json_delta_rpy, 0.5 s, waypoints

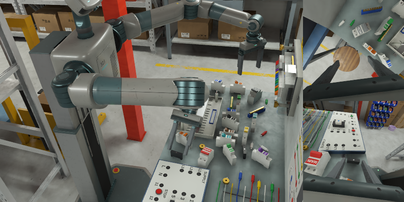R 438 -134 37, -20 -68 -71, -96 26 1, 65. L 731 435 112, 0 0 -100, -77 -64 0, 114. Base. Camera 624 -988 977, -25 76 -61, 97 24 -9

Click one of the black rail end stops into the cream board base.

{"right": {"position": {"x": -2.2, "y": -4.9, "z": 25.2}, "rotation": {"roll": 13.4, "pitch": -3.9, "yaw": -0.4}}, "left": {"position": {"x": 0.1, "y": -0.1, "z": -0.1}}}
